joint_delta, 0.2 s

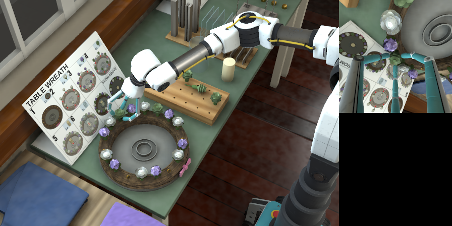R joints 79 5 -93 71 64 -65 -38, 733 133 875, 34 18 -93, -34 94 5, 39, tips 0 -27 198, 22 14 199, -22 12 199. Torso joints 378. Base. Camera -1 936 2229, 33 -52 -78, -85 -53 -1

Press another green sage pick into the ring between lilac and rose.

R516549516584514465511498t500500499i499500500m502499499 B500500500
